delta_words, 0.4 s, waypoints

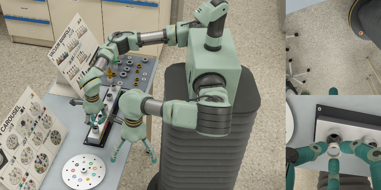R -207 1221 1133, 0 100 0, 54 0 84, 22, tips 0 -19 147, 17 10 146, -16 10 146. L -23 1028 818, 0 100 0, 0 0 100, 142, tips 0 82 147, 71 -41 147, -71 -41 147. Base. Camera 2190, 1 68 73, 100 -1 0

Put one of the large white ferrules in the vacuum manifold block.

R left 2 down 10 away 1 close 15t500502499i496499499m503498499 L right 0 tipaway 0 B500500500
